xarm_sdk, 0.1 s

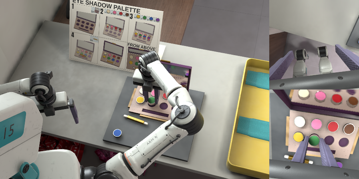R 456 -441 54, 0 0 -100, -43 -90 0, 32. L 367 -66 137, 0 0 -100, 0 -100 0, 128. Base. Camera -409 -333 1404, 57 -3 -82, -14 -99 -7
right.set_servo_cartesian([456.2, -440.6, 54.2, 179.9, -0.2, -25.6])
right.set_gripper_position(215)
left.set_servo_cartesian([366.7, -66.3, 137.0, 180.0, 0.0, 0.0])
left.set_gripper_position(850)
base.move(0.0, 0.0, 0.0)

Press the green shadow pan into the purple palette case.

right.set_servo_cartesian([454.8, -440.5, 45.2, 179.9, -0.2, -25.6])
right.set_gripper_position(0)
base.move(0.1, 0.0, 0.0)
